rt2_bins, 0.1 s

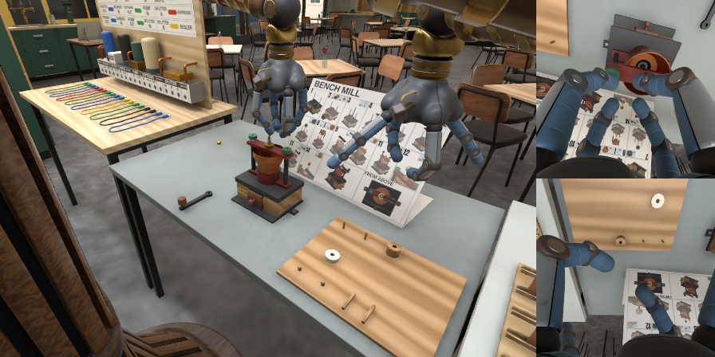R 499 -370 1048, 0 0 -100, 71 71 0, 46, tips 0 -33 163, 146 0 158, 0 33 163, -146 0 158. L 519 -30 1039, 1 0 -100, -84 54 0, 34, tips 0 26 179, 26 0 179, 0 -27 179, -27 0 178. Base. Camera -72 -517 1343, 64 57 -52, 67 -74 0

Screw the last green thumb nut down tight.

0 128 128 128 128 128 128 195 128 128 128 128 128 128 128 128 128 128 128 128 128 133 129 128 128 149 211 128 128 128 128 128 128 128 128 128 128 128 128 128 128 128
